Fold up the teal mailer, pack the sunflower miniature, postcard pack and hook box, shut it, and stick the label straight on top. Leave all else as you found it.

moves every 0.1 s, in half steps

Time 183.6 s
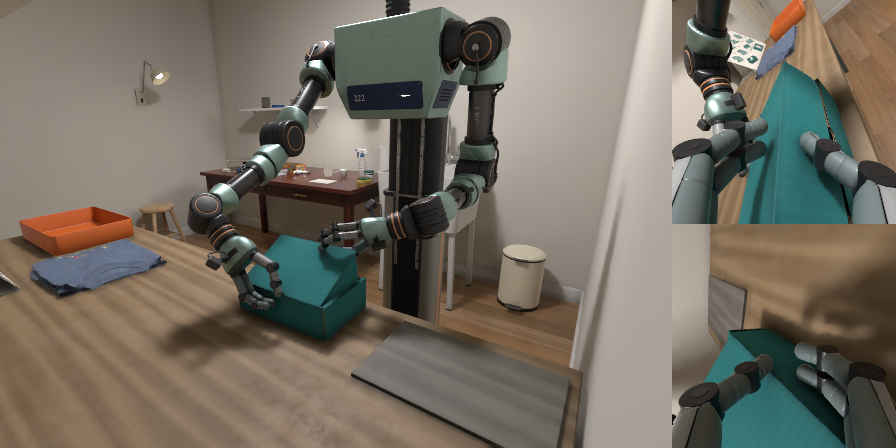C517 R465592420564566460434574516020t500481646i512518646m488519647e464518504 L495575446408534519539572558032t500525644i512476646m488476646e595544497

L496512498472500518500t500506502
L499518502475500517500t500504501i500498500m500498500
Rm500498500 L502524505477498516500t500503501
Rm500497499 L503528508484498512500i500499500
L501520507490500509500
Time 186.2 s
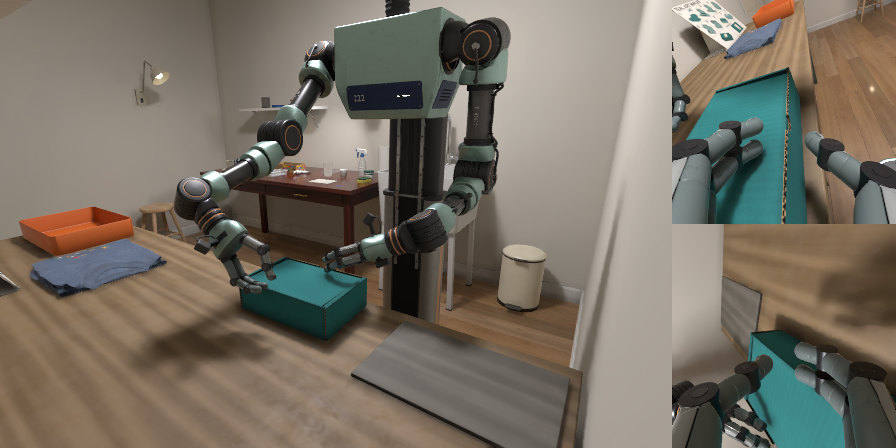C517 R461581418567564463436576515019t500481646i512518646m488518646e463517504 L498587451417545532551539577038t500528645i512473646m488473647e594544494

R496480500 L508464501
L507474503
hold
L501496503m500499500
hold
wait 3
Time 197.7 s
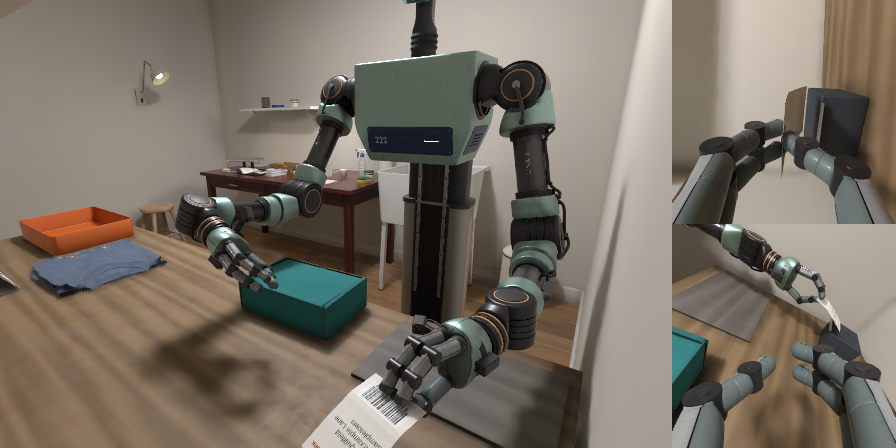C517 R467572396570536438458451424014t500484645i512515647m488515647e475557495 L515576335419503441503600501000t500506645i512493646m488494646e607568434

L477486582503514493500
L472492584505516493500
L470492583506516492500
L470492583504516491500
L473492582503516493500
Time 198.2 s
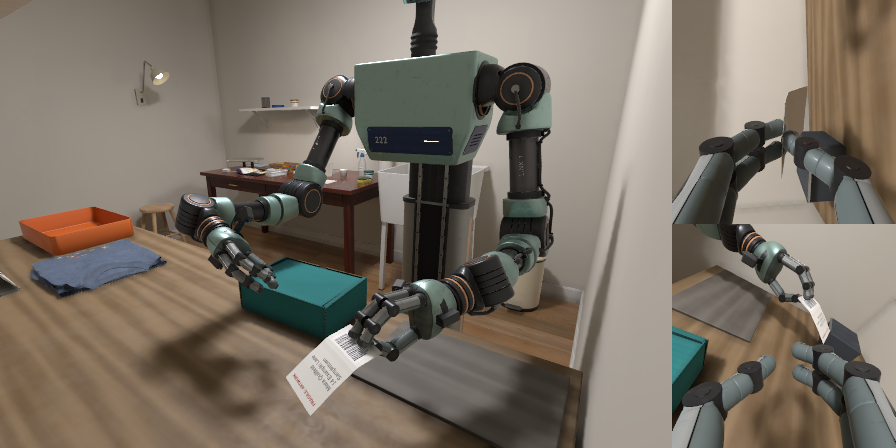C517 R467572396570536438458451424014t500484645i512515647m488515647e475557495 L507574358412512453511599505000t500506645i512493646m488494646e607571447

L471494586504516491500
L472492584504516491500
L471492581506516492500
L473494576506516492500
L483496547
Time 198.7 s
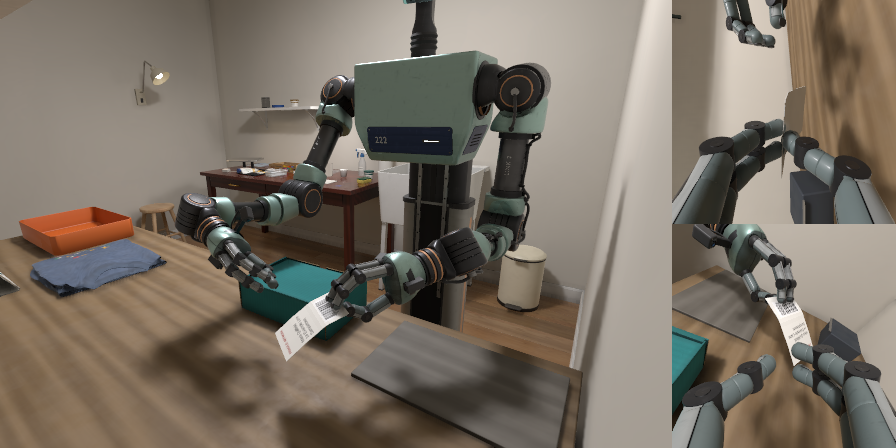C517 R467572396570536438458451424014t500484645i512515647m488515647e475557495 L499573379408521466519598507000t500506645i512493646m488494646e600572462

L496498518
L501498503500502500500
hold
hold
B499496503
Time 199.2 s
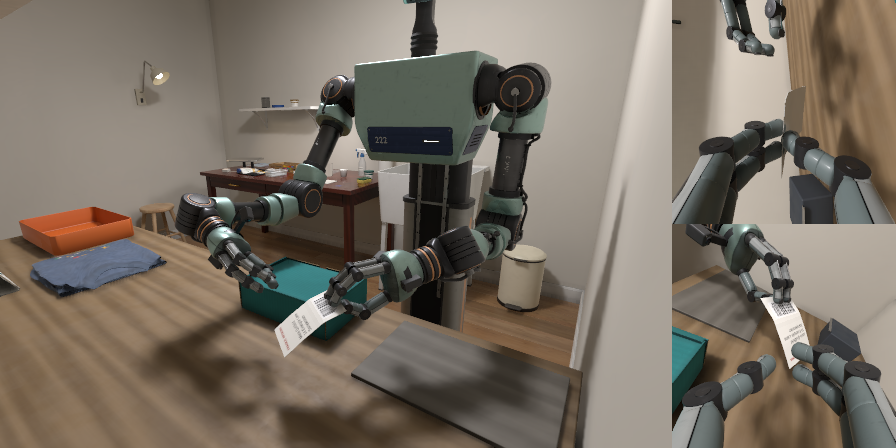C517 R467572396570536438458451424014t500484645i512515647m488515647e475557495 L499573380408521467520598507000t500506645i512493646m488494646e599572463

B497489508
B494481513
B491474518
B490467523
B488459528
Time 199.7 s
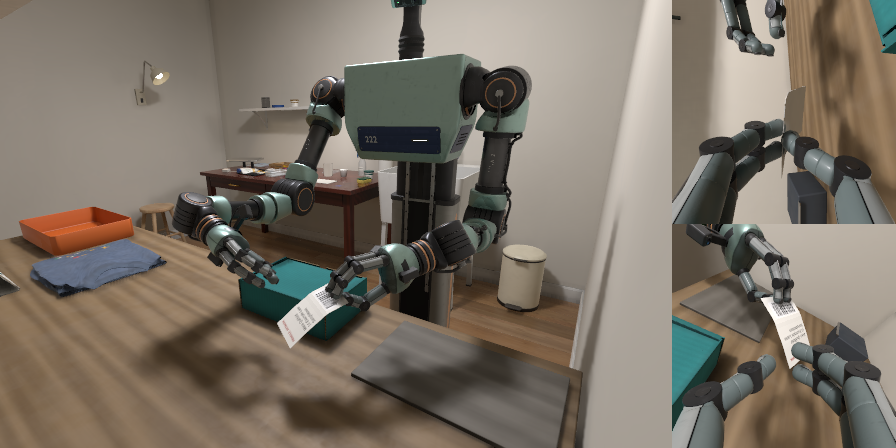C517 R467571401574536443463451421014t500484645i512515647m488515647e469557499 L499573387410521461519598508000t500506645i512493646m488494646e595572475

B486453532
B485448536
B484445538
B483441541
B482437544
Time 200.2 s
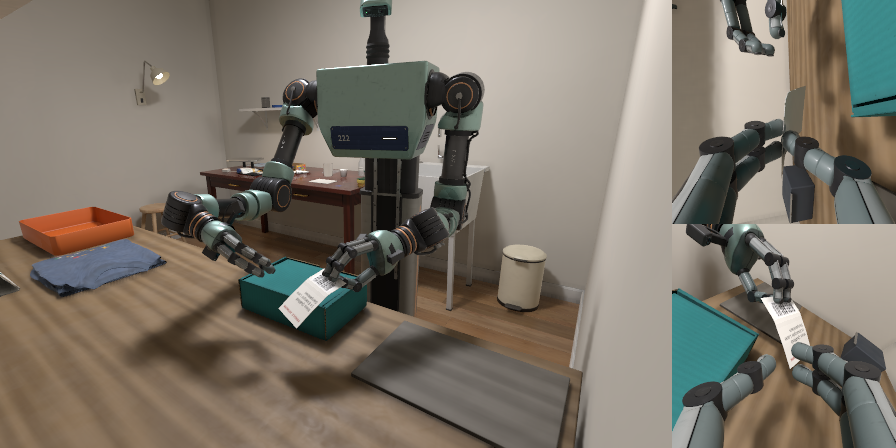C517 R464572413581536455475451416014t500484645i512515647m488515647e452557510 L497573404417521448518598511000t500506645i512493646m488494646e580572503

B482435545
B481434546
B481432547
B481432547
B482433546
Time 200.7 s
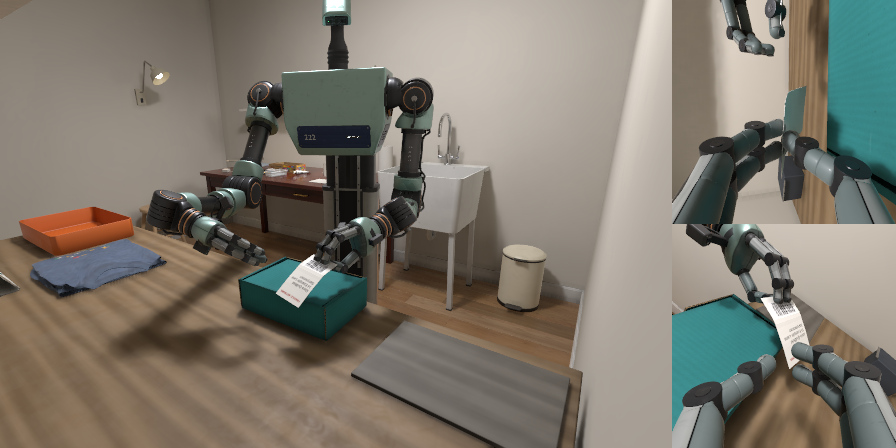C517 R457572426588536470490451413014t500484645i512515647m488515647e429557519 L492573423427521434516598514000t500506645i512493646m488494646e556572535

B482436544
B483440542
B484443540
B485448536
B486453532
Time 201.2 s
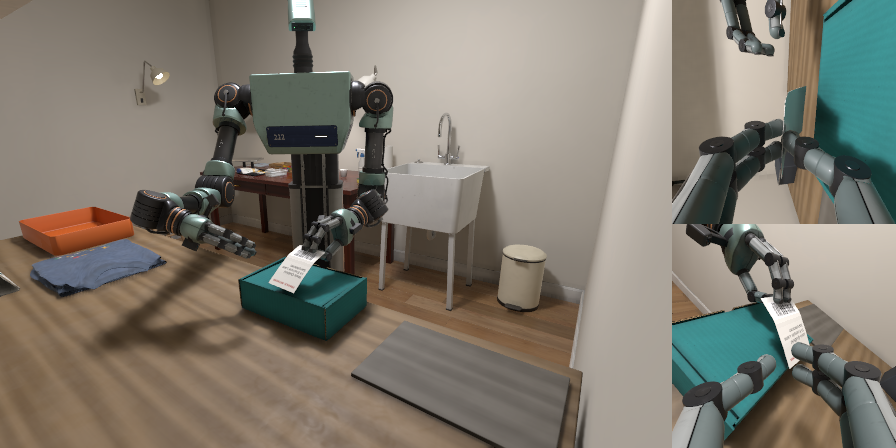C517 R450572436592536483503451413014t500484645i512515647m488515647e408557524 L485573438438521424513598516000t500506645i512493646m488494646e530572560

B488460528
B490467524
B492474519
B494481513
B496488508
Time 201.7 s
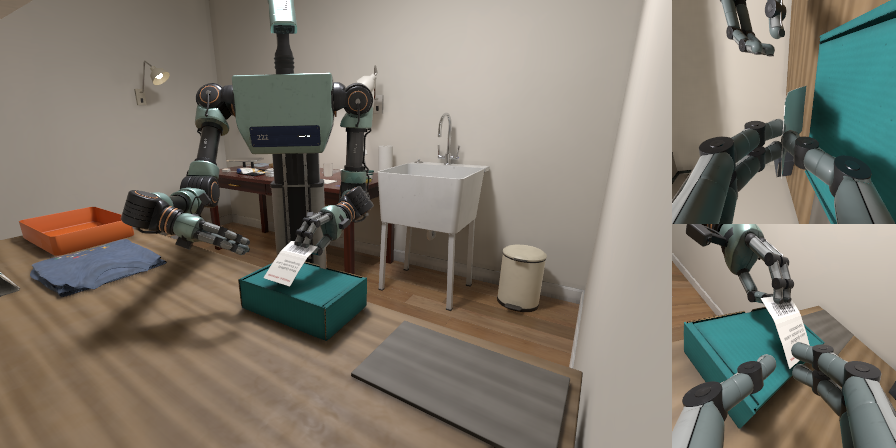C517 R446572440593536490510451413014t500484645i512515647m488515647e396557525 L480573445444521420512598517000t500506645i512493646m488494646e515572571

hold
hold
hold
hold
hold
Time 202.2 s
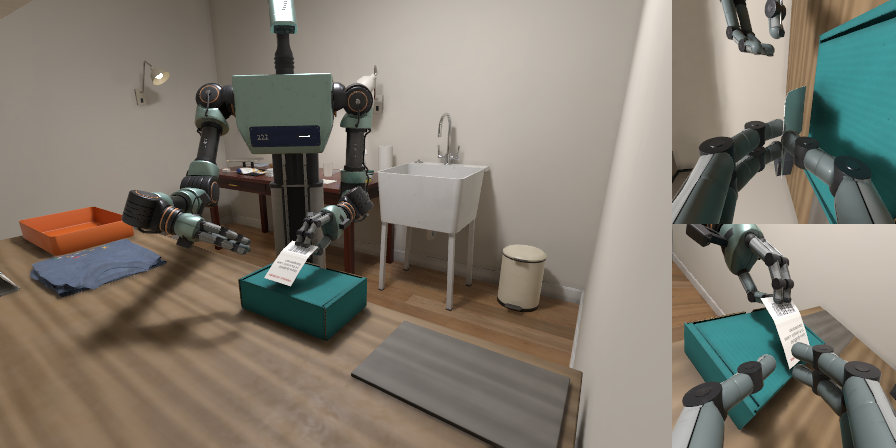C517 R446572440593536490510451414014t500484645i512515647m488515647e395557525 L481573446444521420512598517000t500506645i512493646m488494646e514572572

L501498503501500498500
L514508504507498494500
R504500500 L526518505513496490500
R522506490 L522522505518498488500
R538512479 L509522504522500486500
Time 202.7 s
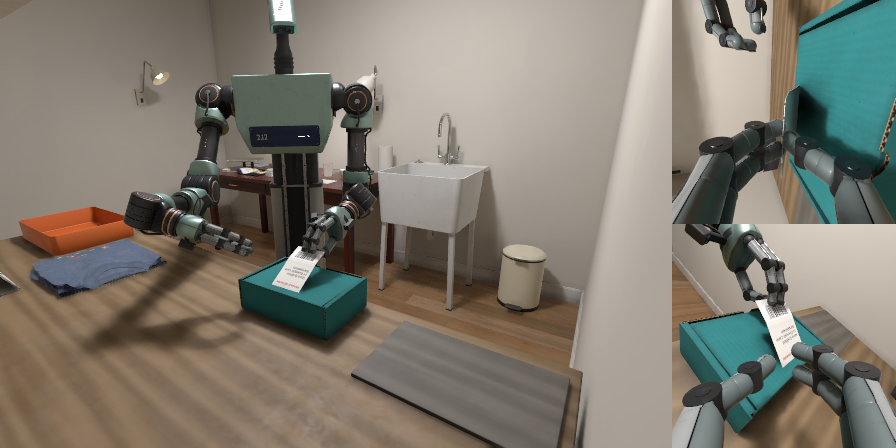C517 R449573439593536490510451414014t500484645i512515647m488515647e397557524 L485578446447534422519594528000t500506645i512493646m488494646e517572571

R546518475500498500500 L501518503525500483500
R545520476 L501516503525500483500
R544518476 L501512503525500483500
R545518476 L501510503526500481500
R545516476497498501500 L499510502526498481500
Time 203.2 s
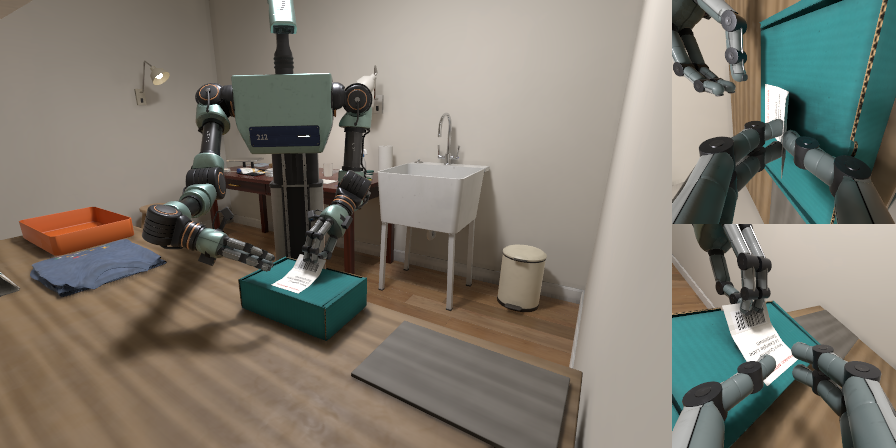C517 R462579431593536492511451414014t500484645i512515647m488515647e404550516 L485583447455560433534580549000t500506645i512493646m488494646e512572563

R540516478 L499510502524498485500
R525508487 L499506502516500489500
hold
hold
Lt500490496i500509496
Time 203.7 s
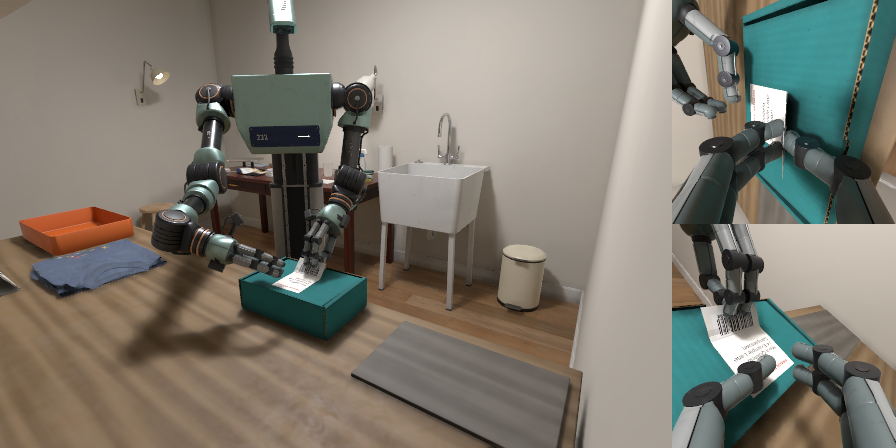C517 R466580429593536492512450414014t500484645i512515647m488515647e407545512 L485584447460568439538573557000t500506645i512493646m488494646e508571558

hold
hold
R500512504
R499526506500502500500
R501532507
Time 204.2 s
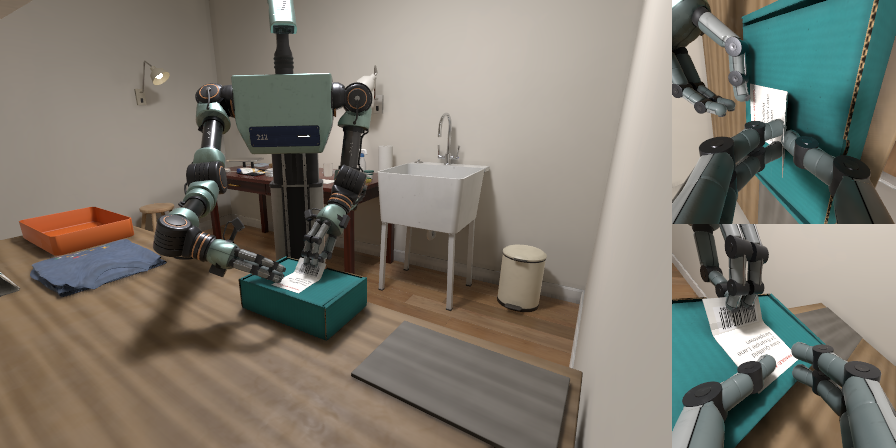C517 R466584429593536491511450414014t500484645i512515647m488515647e407545512 L485585447460568439538573557000t500506645i512493646m488494646e508571558

R501528507500504500500
R500516504
R500508504
R499498502
R504488506t500496502
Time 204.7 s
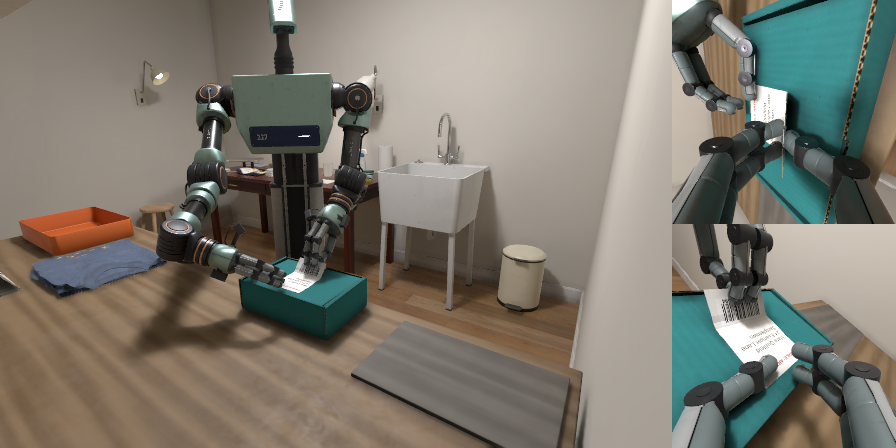C517 R467586430593536490510451414013t500485645i512515647m488515647e407546513 L485585447460568439538573557000t500506645i512494646m488494646e508571558

R521484531
R535490555t500499500
R527508543
R510522517
R501518503
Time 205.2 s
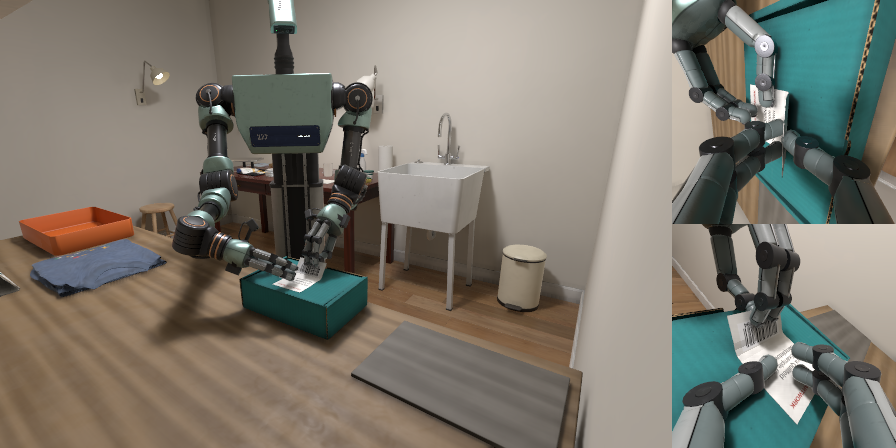C517 R472587438593536490510450414012t500486644i512515647m488515647e411554522 L485585447460568439538573557000t500506645i512494646m488494646e508571558

R498514499 Lt500492496i500507497m500507497
Lt500497499i500502499m500502499
R497512501499500502500t500497502 L500496500t500501500i500499500m500499500
Lt500502500i500498500m500498500
R498510499t500496502 Lt500504500i500497500m500497500
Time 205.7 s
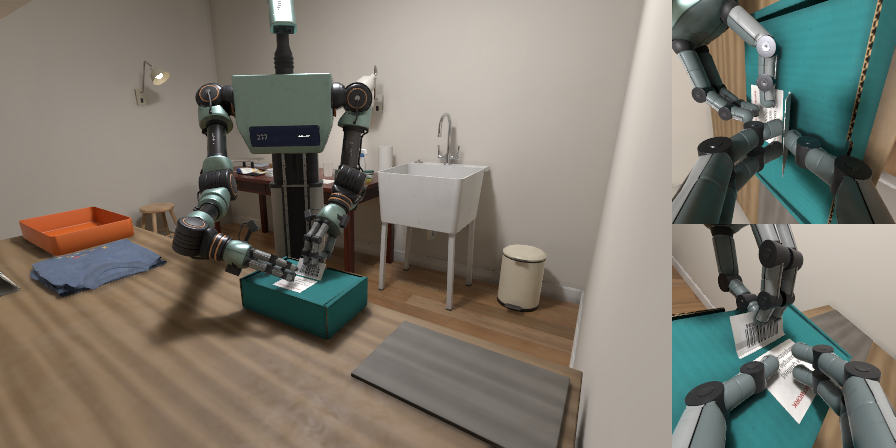C517 R472587438593536491510451413011t500487644i512515647m488515647e411553521 L485584447460568439538573556000t500509646i512492646m488492646e508570558

Rt500495502 Lt500504500i500495500m500495500
Rt500494502 Lt500509499i500493500m500493500
Rt500493502 Lt500509499
Lt500508499
Rt500493503
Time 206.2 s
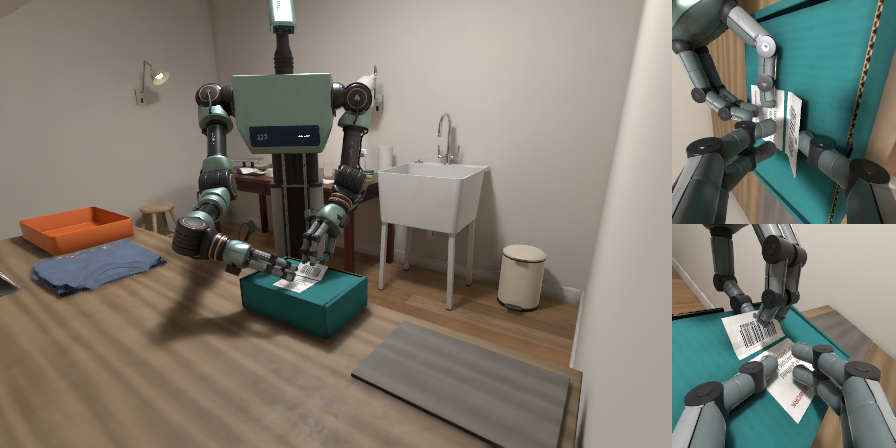C517 R472587438593536491510451413012t500486645i512515647m488515647e411553521 L485584447460568439538573556017t500520645i512485646m488485646e508570558

Rt500493503 L501498503
Rt500492503 L506492507t500499500m500499500
L509486510
Rt500492502 L513482515t500497499
L517480516t500496499
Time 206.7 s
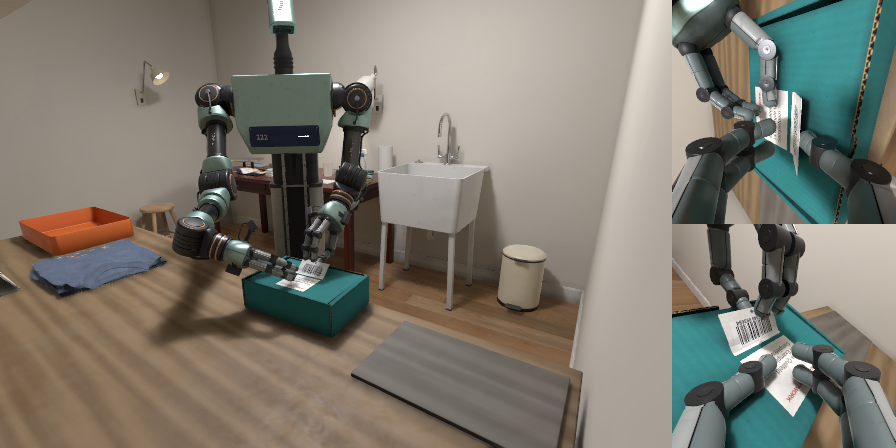C517 R473587437593535491510451413014t500484646i512515647m488515647e411553521 L486582449459568439538573556020t500522646i512485646m488484646e509571558

L518478519t500494498
L521476522t500493498
L523476523t500492497
L522476520500500500500t500491497
L515480515t500489496
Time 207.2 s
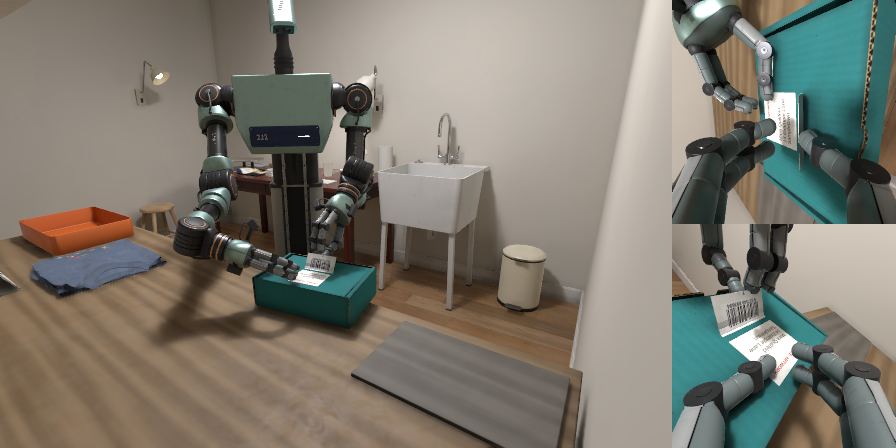C517 R473586437593535491510451413013t500484645i512515647m488515647e412553521 L491579453459568440538573557021t500523647i512485646m488484646e514572561

Lt500488496
Rt500492502 Lt500487496
Lt500487495
Lt500488495
L499494502t500489495
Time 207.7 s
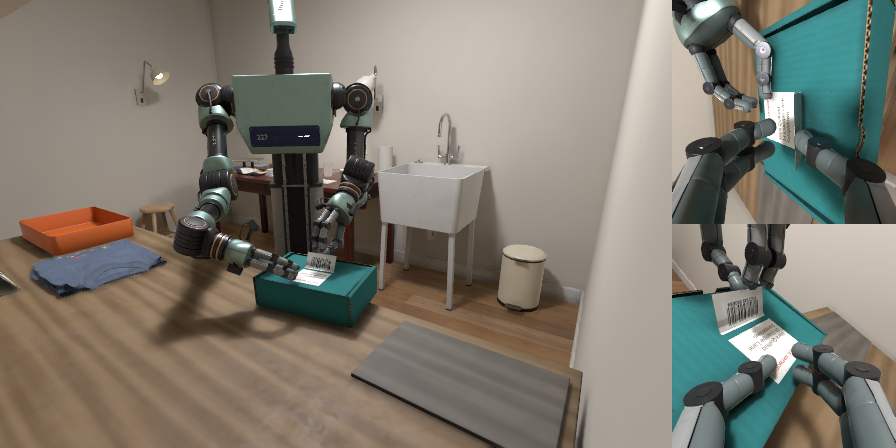C517 R473586437593535491510451413013t500485645i512515647m488515647e412553521 L491579454459568440538573557016t500518646i512485646m488484646e515572561

R490514502 L496500500t500489495
R490502502t500492502 L495500502
R495488502
R511488516499502502500 Lt500494497
R527492532499504497500t500499500 Lt500499499
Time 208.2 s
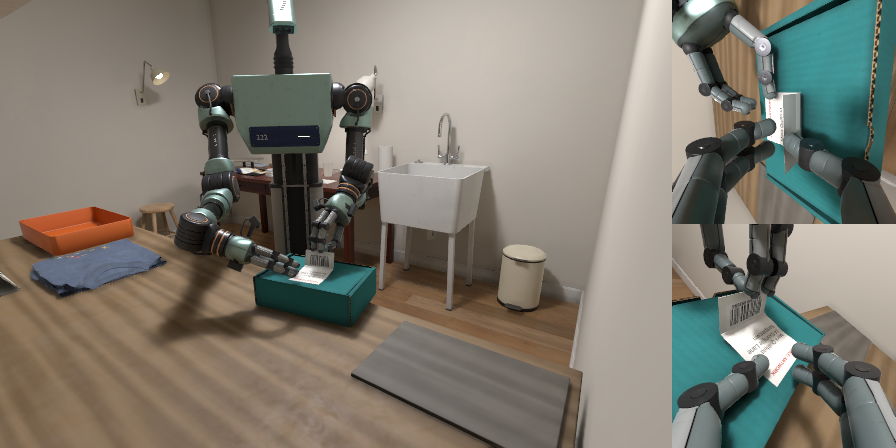C517 R474585439593536489509451413021t500477647i512515647m488515647e413555524 L490579453459568439538573557006t500508642i512485646m488484646e514572562

R535498540498502486500t500505499 Lt500502501
R533502534498498475500t500506499 Lt500504502
R517516521499498482500t500505499 L497500501t500505503
R503524508500500496500t500503499 L497500497t500506502
R498520504 L493490490t500505502
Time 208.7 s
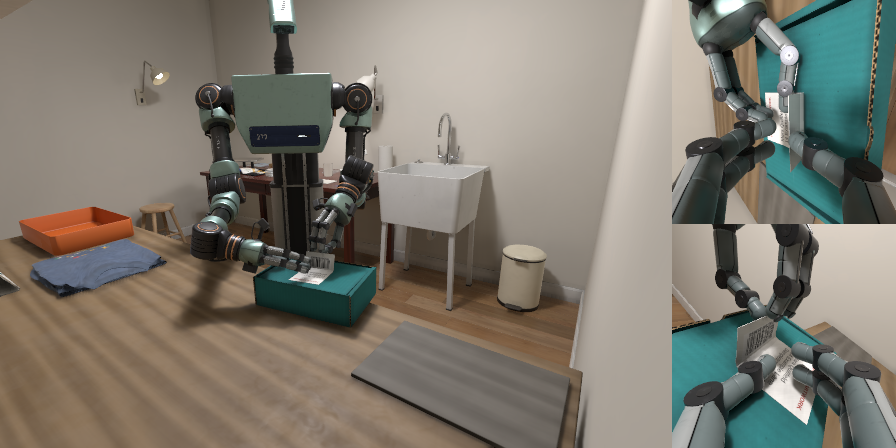C517 R479586445596525489503450414013t500485646i512515647m488515647e415558529 L490579453459568439538573557012t500514644i512485646m488484646e514571562

L490482483t500505501
L491480485t500503501
R499518502498500499500 L496480494t500502501
L500478500
Rt500496501 L501478503t500497499
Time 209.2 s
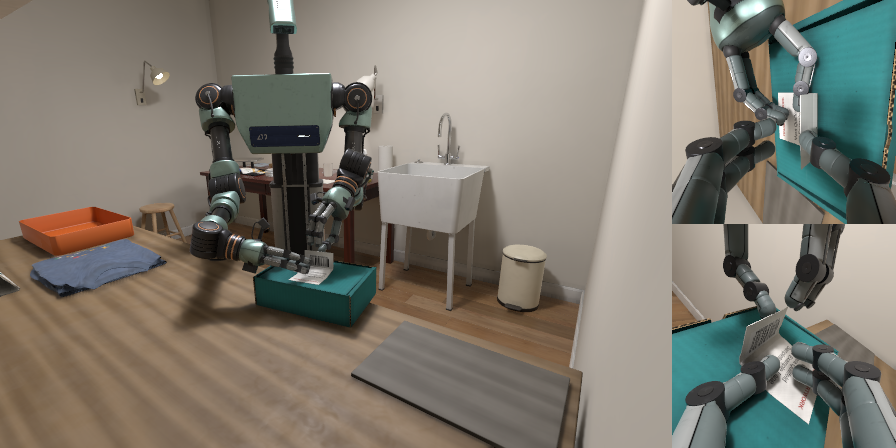C517 R479586445596526490504451413010t500488644i512515647m488515647e415558529 L489574451459568440538573557022t500524648i512485646m488484646e512571557

L502484501t500494498
Rt500493502 Lt500491497
Rt500494502 Lt500496499
Rt500494502 Lt500499500
hold
Rt500495501
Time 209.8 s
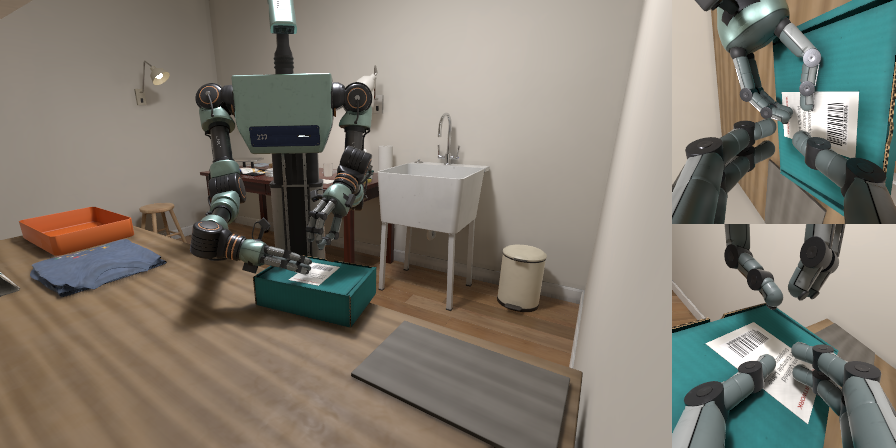C517 R480586445596527490504451413014t500483646i512515647m488515647e416558529 L489573451459568439538573557015t500517646i512485646m488484646e512571556

Rt500496500
L501502498
hold
hold
hold
R498504505496498494500 L528516534489494506500t500499500m500501500
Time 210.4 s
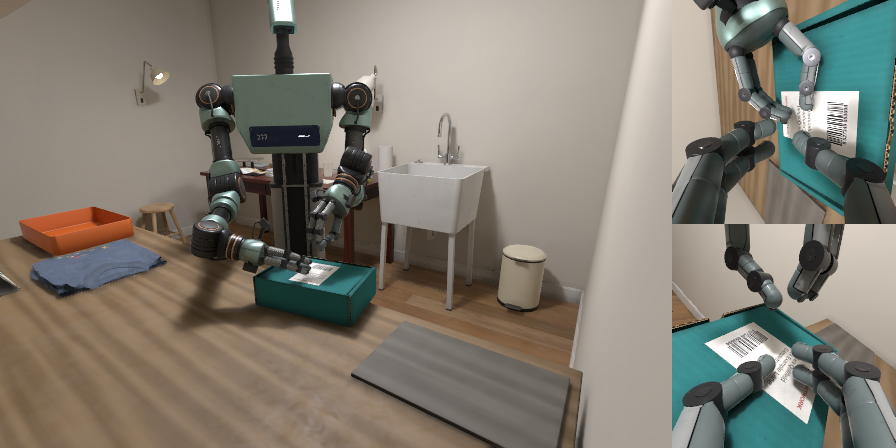C517 R480586445596527490504451413015t500483646i512515647m488515647e416558529 L490573451459567438537574556015t500517646i512485646m488484646e512571556

R498492505495498491500t500497500 L554534570476490514500
R499480506495498491500 L562538587473490516500
R499474506495498491500 L557536584473490516500
R498480504t500502500 L542554564478492514500
R496492500t500503500 L530578542484494511500
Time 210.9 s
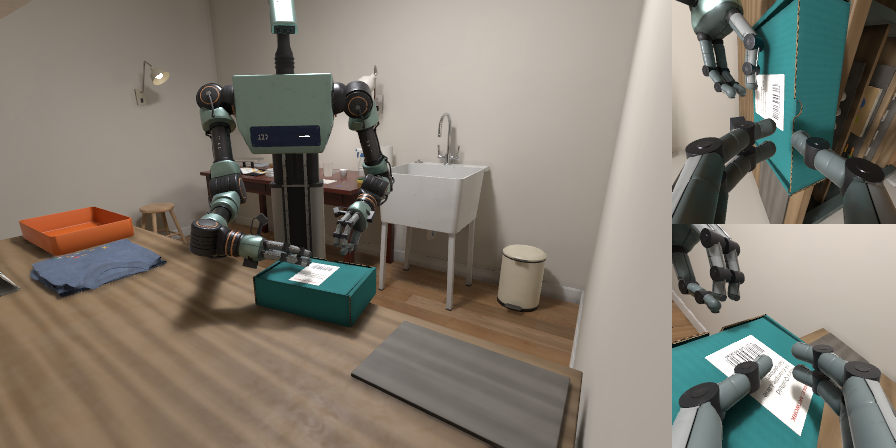C517 R480582446597521490502449414017t500481646i512515647m488515647e415558530 L504587471458547422522589541014t500516645i512485646m488485646e541565592

L516582509491496505500
L501572487496498500500
L491546476
L485516474
L484500471
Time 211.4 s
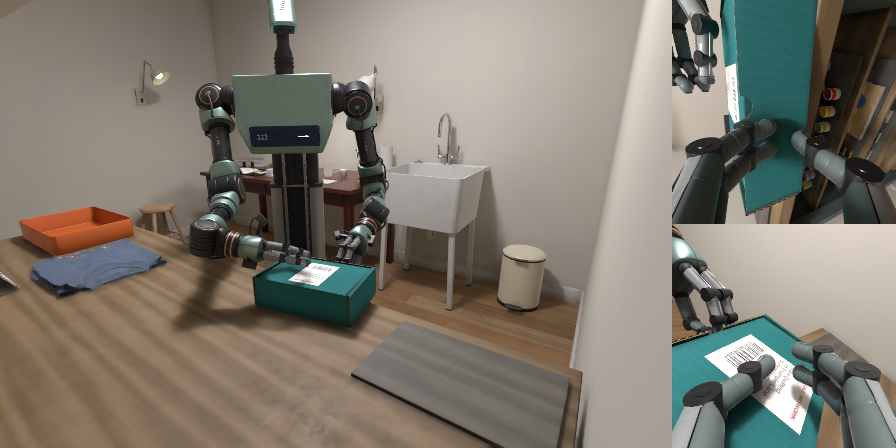C517 R479582445597521490502449414014t500483646i512515647m488515647e415558529 L504599466458544420520590538013t500516645i512485646m488486646e535567592

L484498471
L482498470
L482498470m500499501
L483498469
L488498473
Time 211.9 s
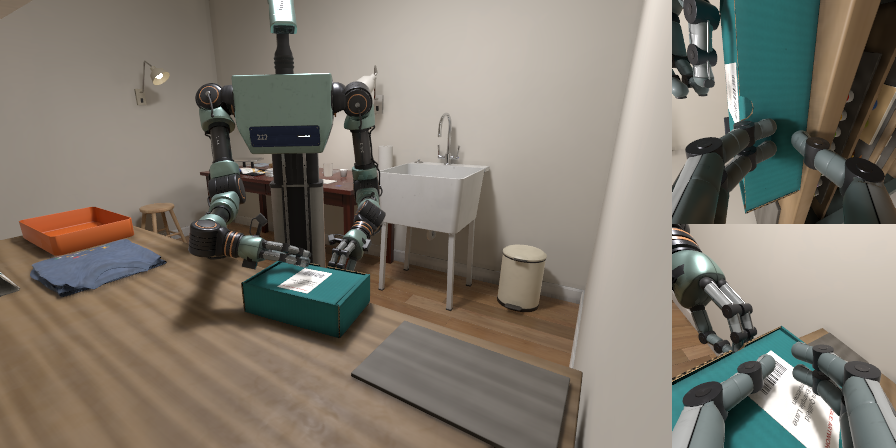C517 R480582445597521490502449414014t500483646i512515647m488515647e415558529 L499599457458544420520590539013t500516645i512485646m488486647e528570584

L504494500m500498500
L523488528
L535464535m500499500
L537438525m500501500
L537428516m500501500
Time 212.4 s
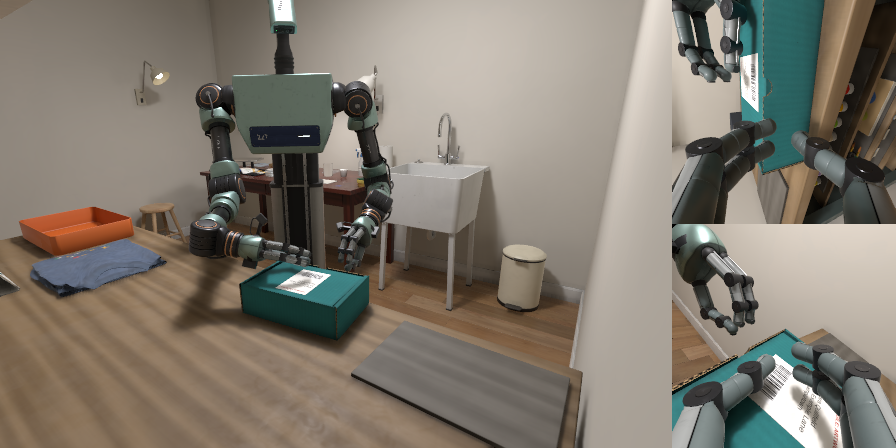C517 R480582445597521490502449414014t500483646i512515647m488515647e415558529 L507590462458544420521590539014t500516645i512485646m488485647e539567588

L536428514
L523450508
L507480505
hold
hold
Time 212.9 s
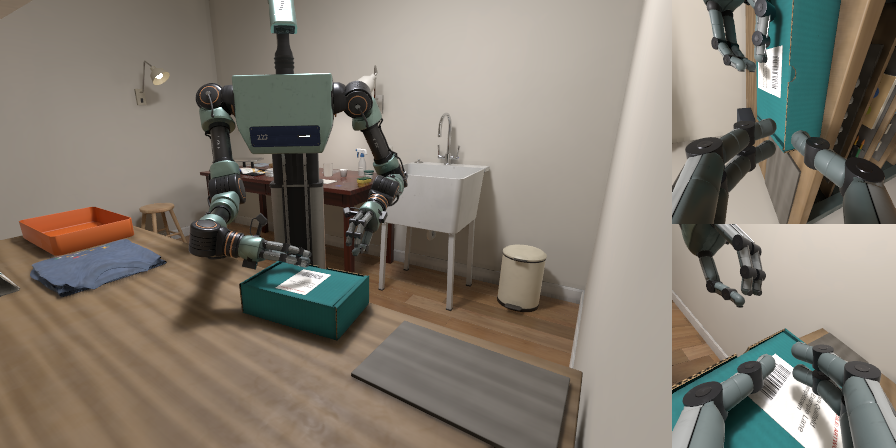C517 R480582445597521490502449414014t500483646i512515647m488515647e415558529 L511582464458544420521590539014t500516645i512485646m488485647e553562588

hold
hold
L499498502
L498496504
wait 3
R499502497499502502500
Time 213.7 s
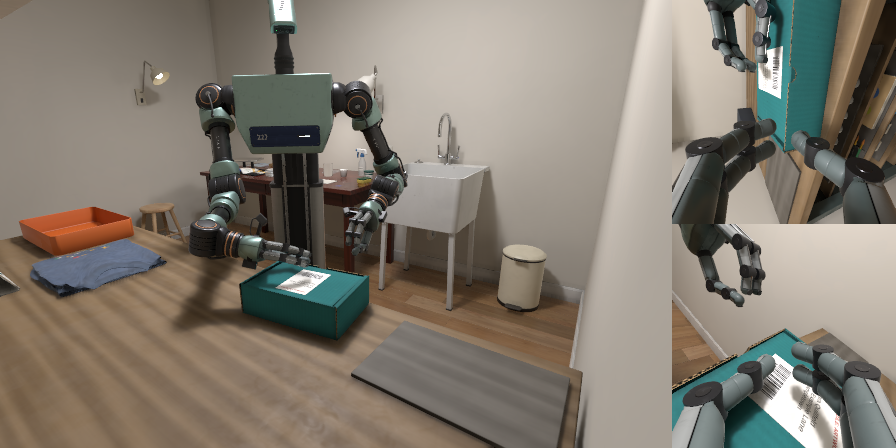C517 R480582445597521490502449414014t500483646i512515647m488515647e415558529 L511582464458544420521590539014t500516645i512485646m488485647e553562588

R499508493500502504500
R500508491500504504500
R499510493500504504500
R499518497502504505500
R500522500500502504500
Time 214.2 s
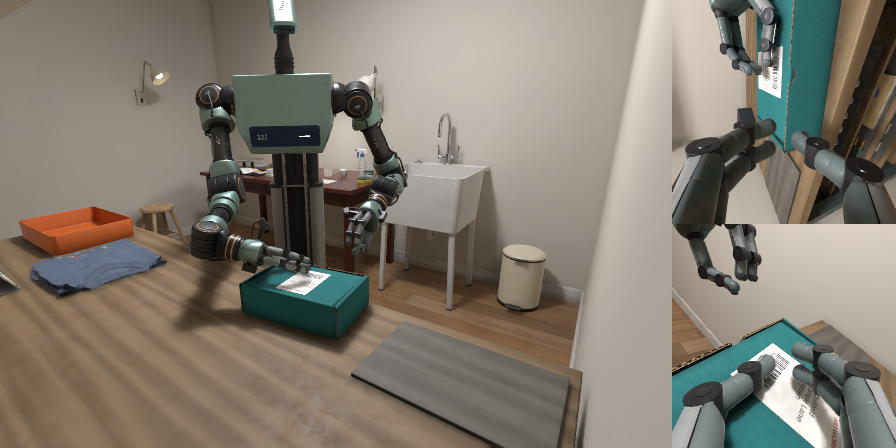C517 R480586443596525487502450413014t500483646i512515647m488515647e415558528 L511582464458544420521590539014t500516645i512485646m488485647e553562588

R499514502
R498508504499500502500
R497494503
R497478503498498495500t500499500
R496478505
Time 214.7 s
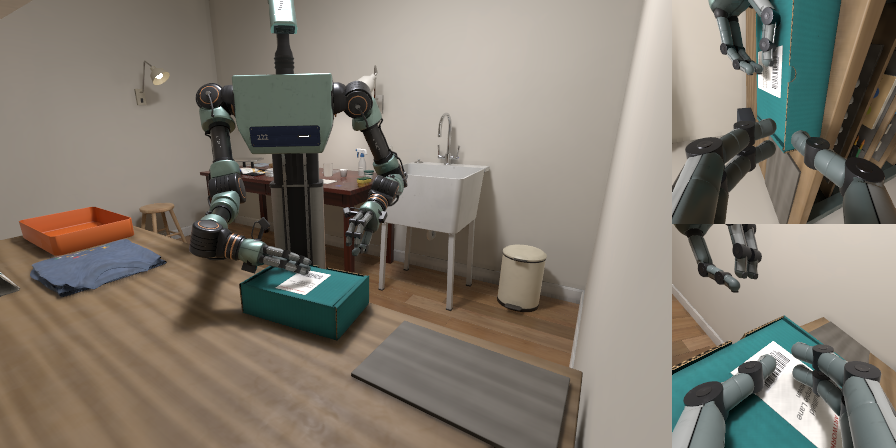C517 R480585443596526488502450413014t500484646i512515647m488515647e415558528 L511582464458544420521590539014t500516645i512485646m488485647e553562588

R498488505
hold
hold
R465478504502502501500t500496500i500504500m500504500
R431458509505504502500t500488500i500512500m500512500
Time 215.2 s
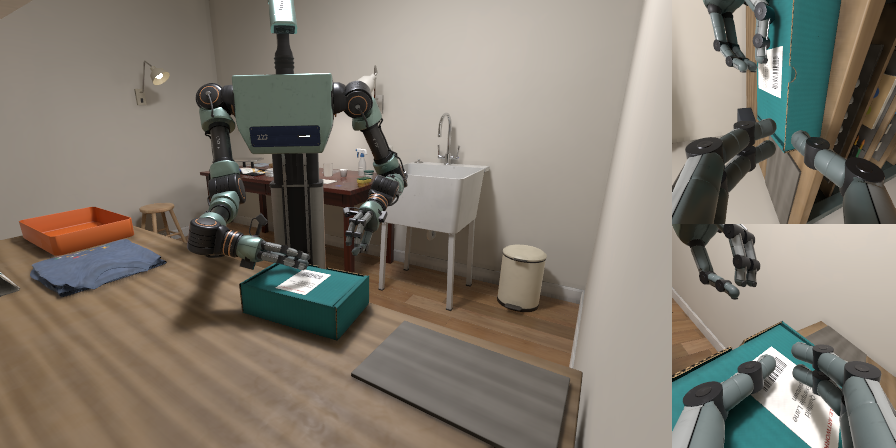C517 R477582443596525487502450413015t500483646i512516647m488516647e414559530 L511582464458544420521590539014t500516645i512485646m488485647e553562588

R418456516517512505500t500483500i500517500m500517500
R421460520528520510500t500486500
R428464519536526514500i500509500
R432468516540528513500
R434470515540530513500
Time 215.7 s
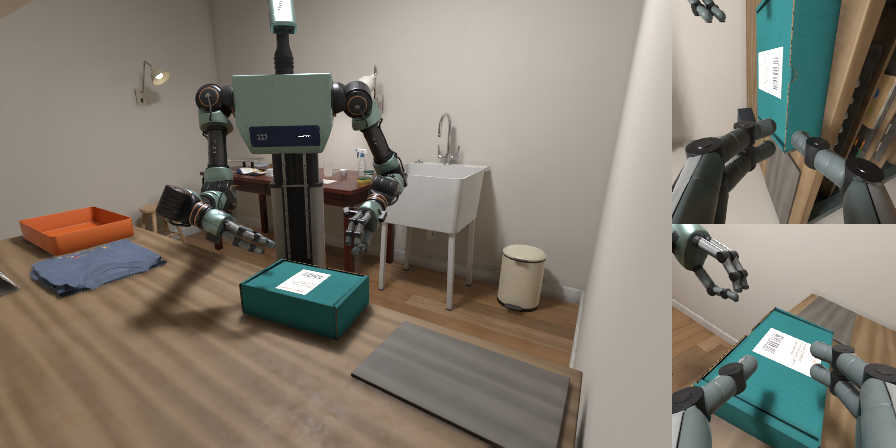C517 R456572447589540478488474404049t500466646i512532647m488532647e405564538 L511582464458544420521590539014t500516645i512485646m488485647e553562588

R437472514537528514500m500501500
R463482510523516508500
R487494505508506501500
hold
hold
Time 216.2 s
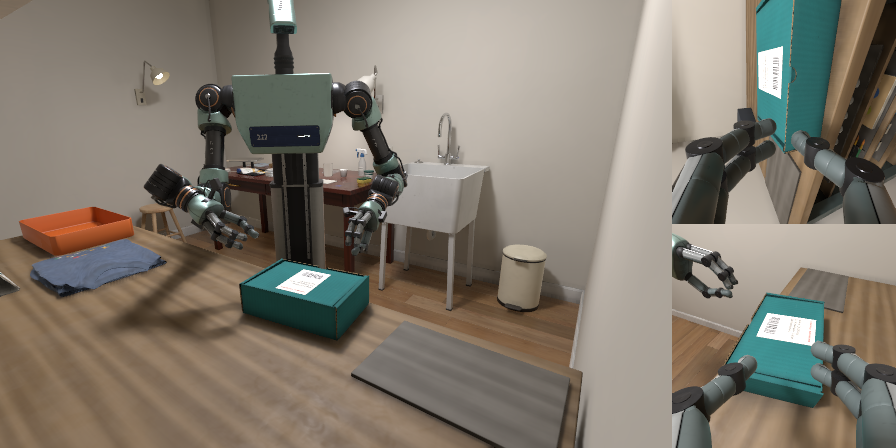C517 R447569449583550474475491404049t500466646i512533647m488533647e400565539 L511582464458544420521590539014t500516645i512485646m488485647e553562588

L521474498t500505500i500496501m500496500
L541450496t500513500i500487501m500487500
L547442497t500518500i500483500m500482500
R502498501 L545446498
L525464498
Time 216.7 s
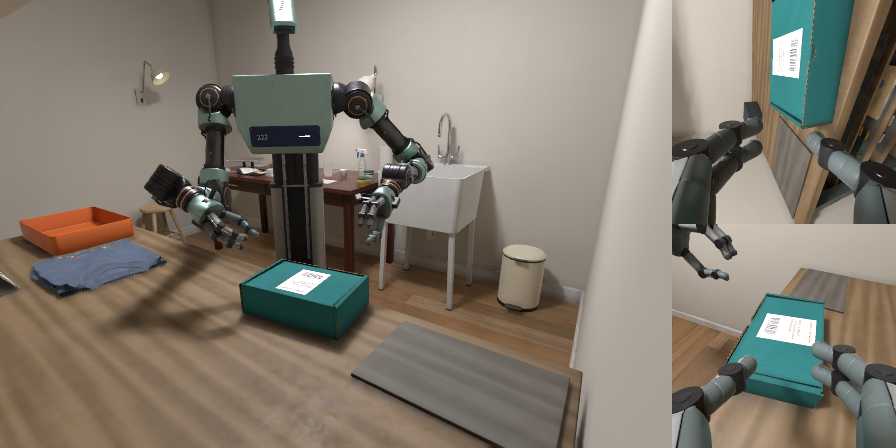C517 R447569449583550474475491404049t500466646i512533647m488533647e400565539 L520571463458544421521590539044t500531646i512471647m488470647e577545582

L506486501i500496500m500497500
hold
hold
hold
hold
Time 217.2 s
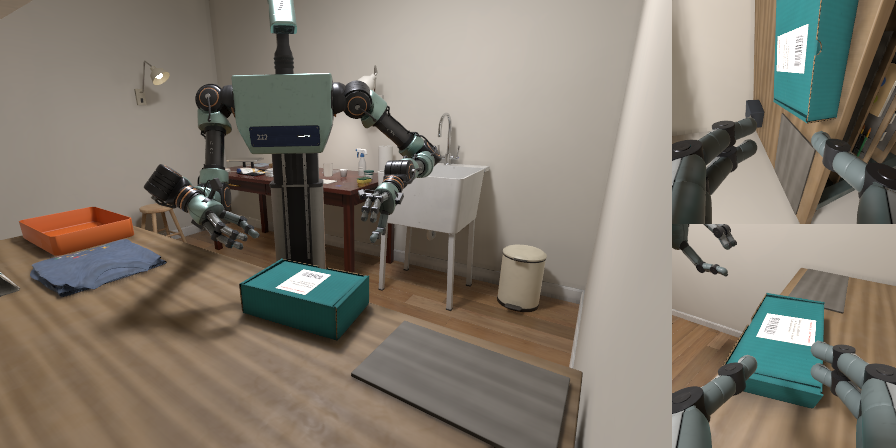C517 R447569449583550474475491404049t500466646i512533647m488533647e400565539 L521569462458544420521590539050t500534646i512467647m488467647e580542581

hold
hold
hold
hold
hold
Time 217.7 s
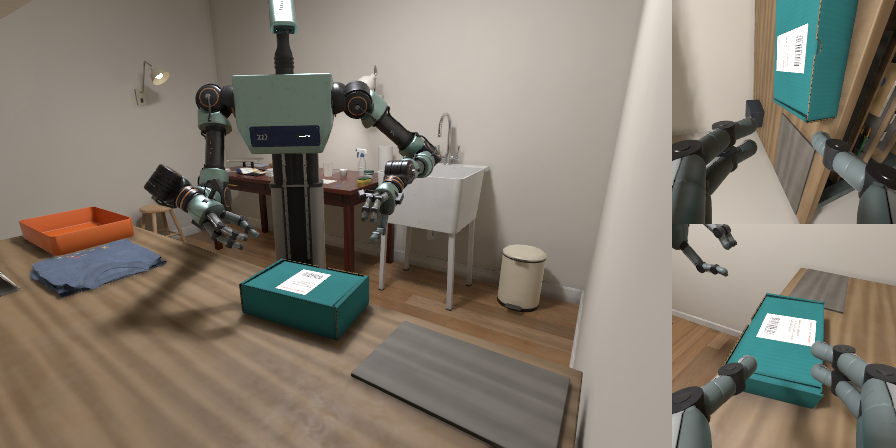C517 R447569449583550474475491404049t500466646i512533647m488533647e400565539 L521569462458544420521590539050t500534646i512467647m488467647e580542581

hold
hold
hold
hold
hold
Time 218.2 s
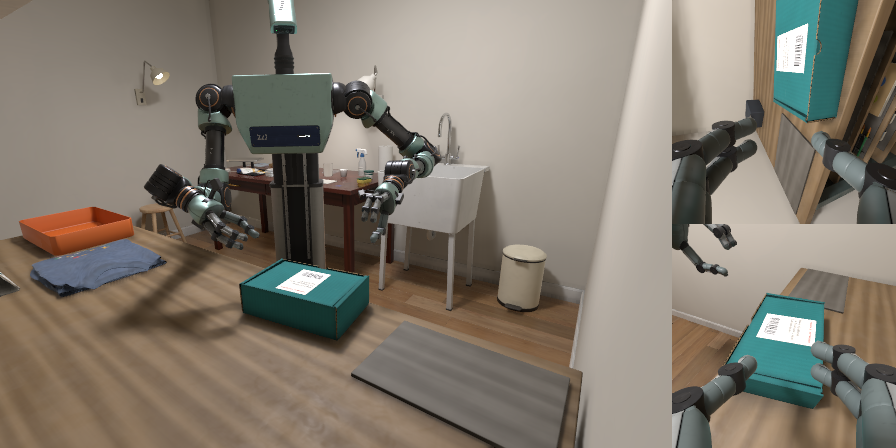C517 R447569449583550474475491404049t500466646i512533647m488533647e400565539 L521569462458544420521590539050t500534646i512467647m488467647e580542581

done
